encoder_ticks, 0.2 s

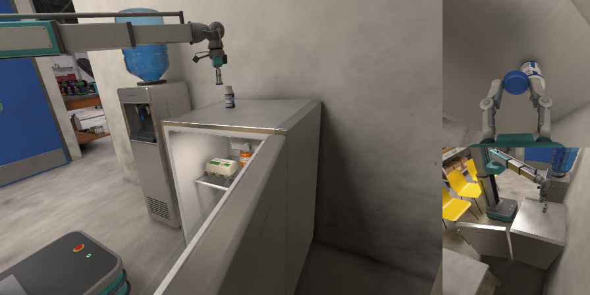R joints 35 197 197 0 -90 -167, 769 -498 980, -1 0 -100, 74 67 -1, 33. Torso joints 675. Camera -60 -1059 1036, 77 54 -34, 55 -83 -10
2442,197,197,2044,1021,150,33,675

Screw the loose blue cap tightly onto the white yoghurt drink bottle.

2434,215,215,2050,1023,147,1,675
